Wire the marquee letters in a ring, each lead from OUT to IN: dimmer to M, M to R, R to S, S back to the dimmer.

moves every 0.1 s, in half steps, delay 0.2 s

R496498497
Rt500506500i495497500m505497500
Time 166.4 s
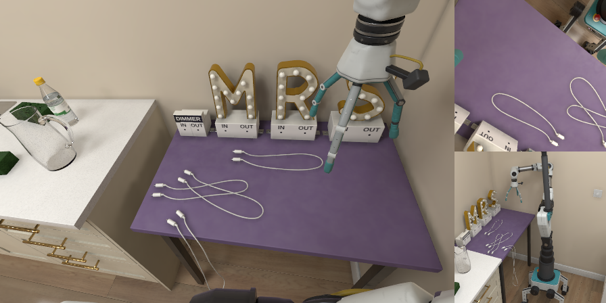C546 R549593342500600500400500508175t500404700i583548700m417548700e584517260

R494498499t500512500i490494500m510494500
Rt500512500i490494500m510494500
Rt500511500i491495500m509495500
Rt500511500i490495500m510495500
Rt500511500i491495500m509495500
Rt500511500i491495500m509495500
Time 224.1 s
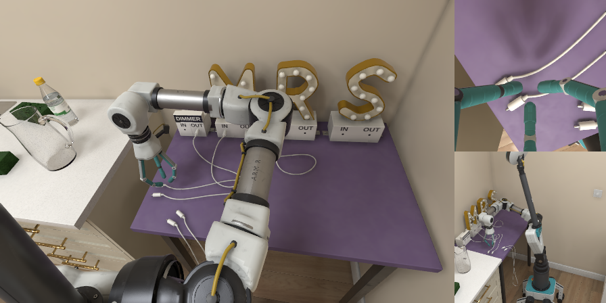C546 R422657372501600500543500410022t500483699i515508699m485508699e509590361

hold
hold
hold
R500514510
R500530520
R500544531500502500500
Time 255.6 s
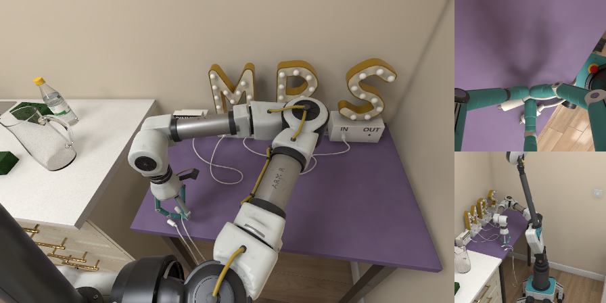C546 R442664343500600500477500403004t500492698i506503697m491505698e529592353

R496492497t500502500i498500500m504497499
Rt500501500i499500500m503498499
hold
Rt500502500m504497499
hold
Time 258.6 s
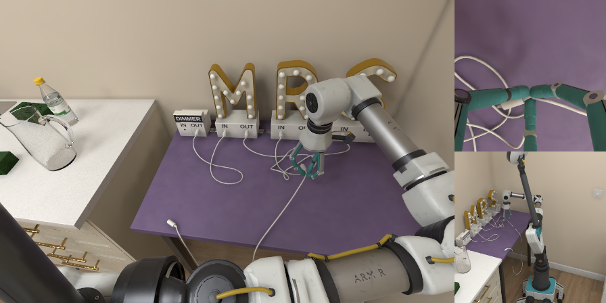C546 R549658370498600504429501429003t500492698i505503698m491505699e576606284

R631500529504520499500
R629498529502518498500
R629500527502518498500e498494520
R629498529502518498500e496490532
R627500530503520496500e493490537
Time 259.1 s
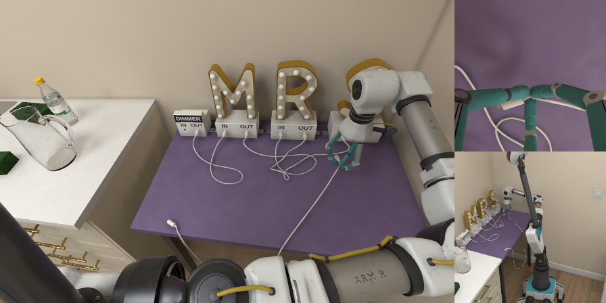C546 R577659376498600505420502440003t500492698i505503698m491505699e576606285

R624500534503520496500t500507498i492496497m511493496e490488553
R606506542503520496500t500509497i490495496m513492495
R582512550502518498500t500510496i488493494m515491493
R551516554503516496500t500512495i486492493m518490492
R526520554503512496500t500514494i484491492m520488491
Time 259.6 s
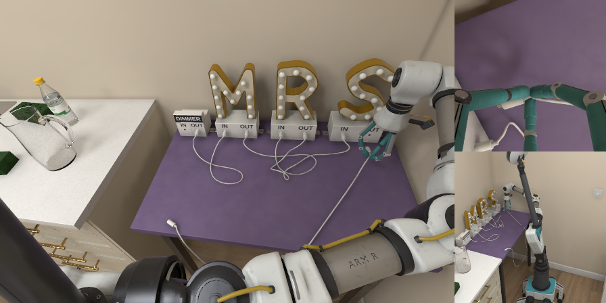C546 R602661385499600507412502452002t500493698i505503698m492505699e574603296

R511514541503508496500t500510497i488493495m516491494
Rt500509497i489494495m515491494
hold
hold
hold
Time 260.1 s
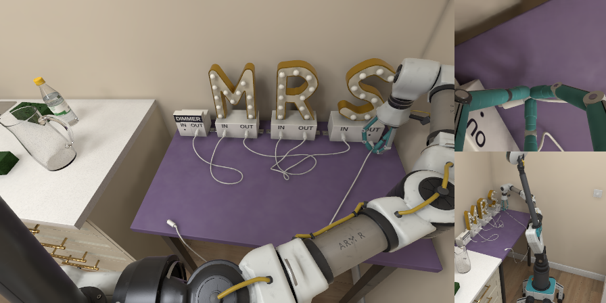C546 R606664393501600508410504457002t500493698i504503698m492505699e571603304

hold
hold
R496494497
hold
hold
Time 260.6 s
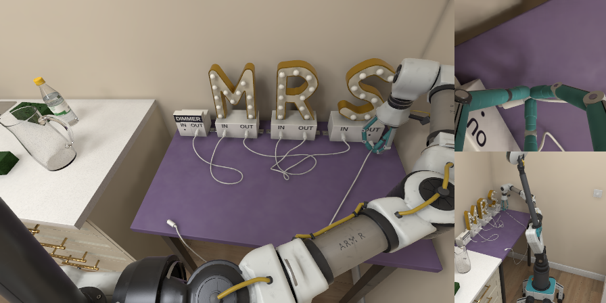C546 R606664393501600508410504457002t500493698i504503698m492505699e571603304

hold
hold
hold
R498494498508498500500
R498492500514498501500
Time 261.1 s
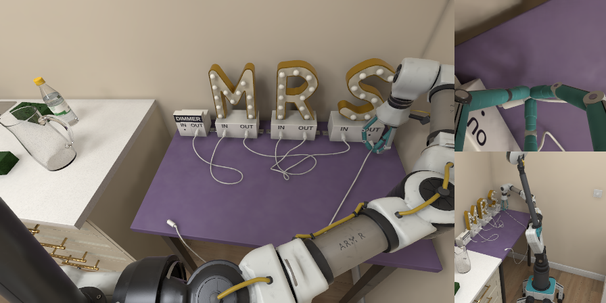C546 R606664393501600508410504457002t500493698i504503698m492505699e571603304

R498492500514498501500
R499494506
R503496527
R506498546
R504498543
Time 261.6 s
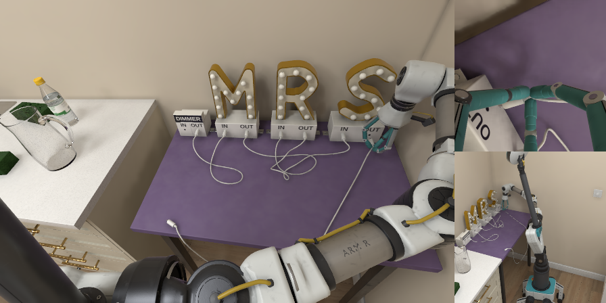C546 R606663395500599515410507456002t500493698i504503698m492505699e572603301

R501498525500500498500
Ri488492494m515489493
Rt500510496i486490493m517488492
Rt500512495i484489492m519486491
Ri483488491m520486490
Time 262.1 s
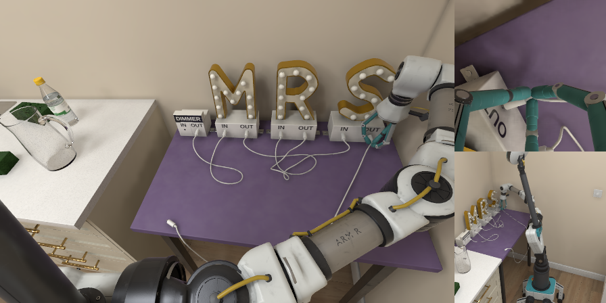C546 R607663400501599514410507457002t500495698i505505698m492507699e570603308

Rt500512495
Rt500516494i478486489m524483488
R495494505496500501500t500526487i466479479m537475477
R495492505490500500500t500530485i462476475m541473473
R494492509490500500500i462476475m541473473
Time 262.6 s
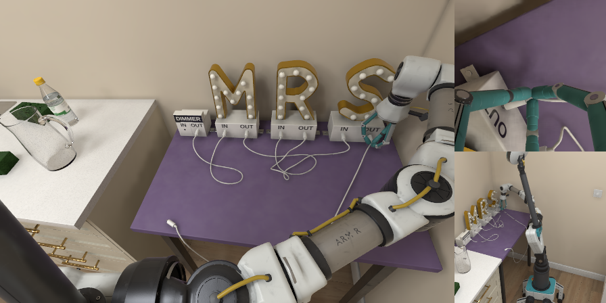C546 R608663400500599514410506457001t500496697i504504698m493508699e569603308

R493494513t500529485
R493494515
R494494519
R494494521
R493494525
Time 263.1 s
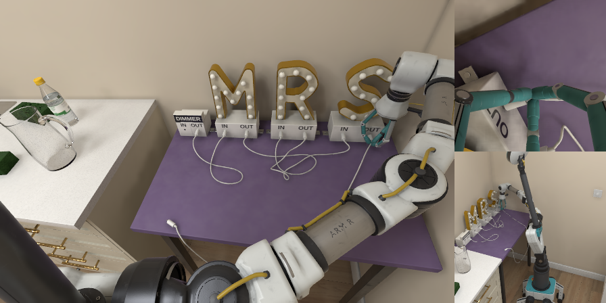C546 R608663400500600508410504457000t500497696i504505697m494508699e567601314

hold
R493494515
R493494507
R493496497
R491496492
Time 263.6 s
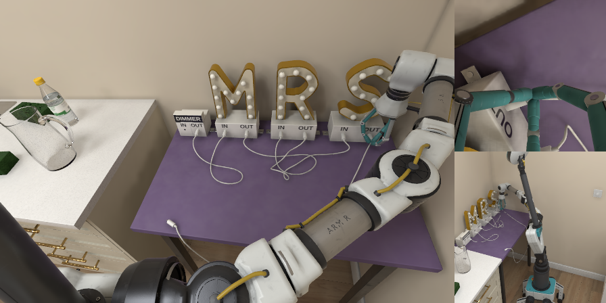C546 R608663401500600508410504457000t500497696i504505698m494508699e566601316

R492496490502498500500
hold
R493494493
hold
hold
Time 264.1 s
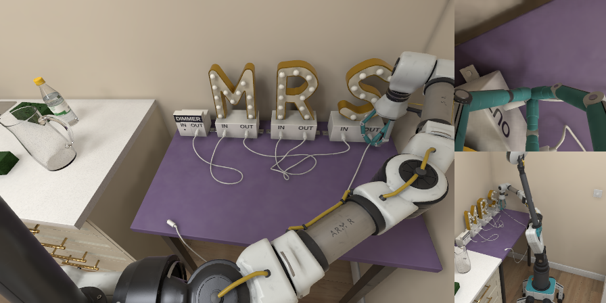C546 R608663401500600509410504456000t500496697i503503697m493507699e567602313

hold
hold
hold
hold
Rt500522490i472482483m532478481
Rt500506498i491493495m513490494
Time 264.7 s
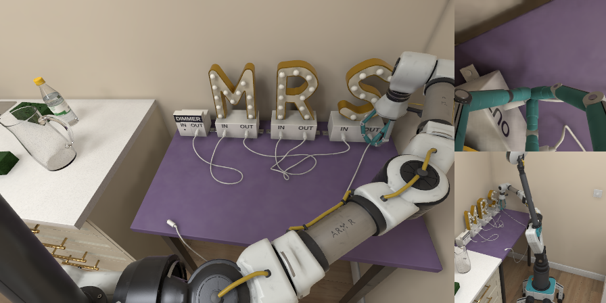C546 R607663401500600509410504456000t500496697i503503697m493507699e567602313

Rt500492502i507503501m497499500
Rt500490502i510505502m495501500
Rt500491503i510507503m495502501
Rt500495502i506504502m496502501
R495490493t500497500i503502500m496502500
R495480485m498501500
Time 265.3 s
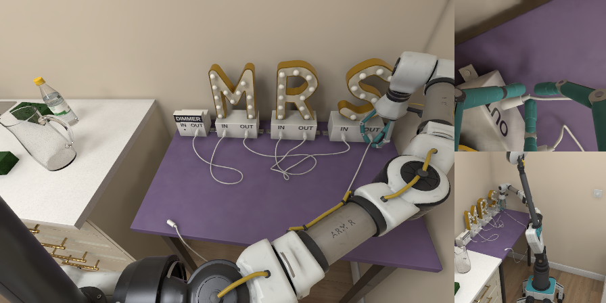C546 R607663400500600509410504456018t500484700i513508700m487507700e568602312

R488468465
R480462445500498500500
R453464434500492500500
R423472433498488500500
R395482439498484502500
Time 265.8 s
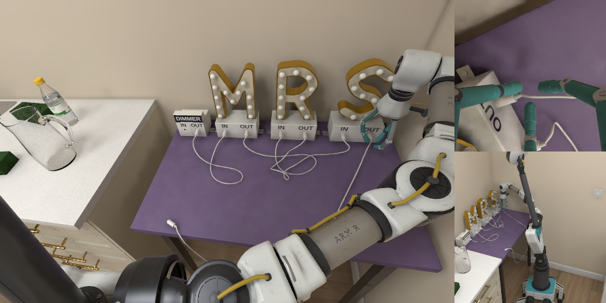C546 R605658394500600509411504455023t500482699i515509699m485509700e571601303

R380490447498480502500
R373496451498480502500
R370498455498478502500
R368498457498480502500
R368498457498480502500
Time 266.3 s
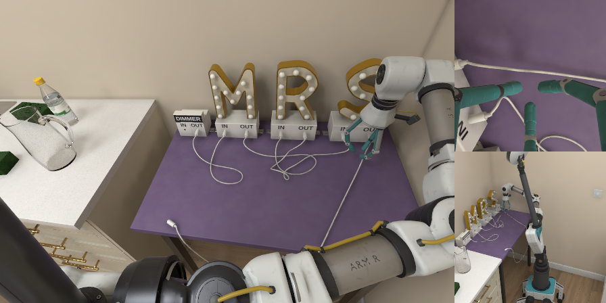C546 R584656383500600508417505445023t500482699i515509699m485509700e575604288

R370500455496480501500
R370498455496478501500
R370498455498478502500
R370498455498480502500
R370500455498480502500e501494506
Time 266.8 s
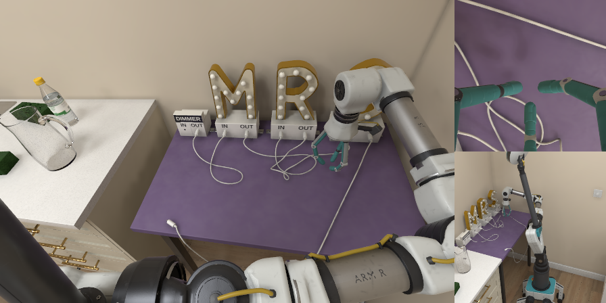C546 R556656373500600506426504433023t500482699i515509699m485509700e576606284

R370498457498480502500e499490514
R370498457498480502500
R370498455498480502500
R370498457496480501500
R370498457496480501500
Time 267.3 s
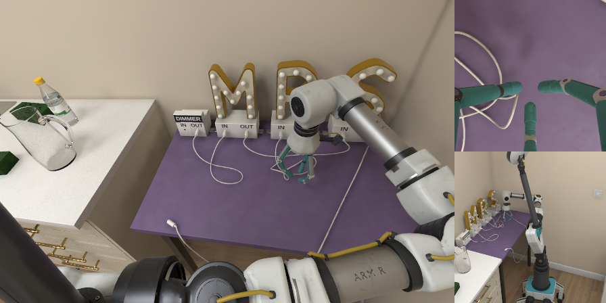C546 R529656364499600505437503422023t500482699i515509699m485509700e576604288

R370498457498480502500
R370498455498478500500e481478566
R370498455498478500500
R370498455498480500500
R370500457498480502500
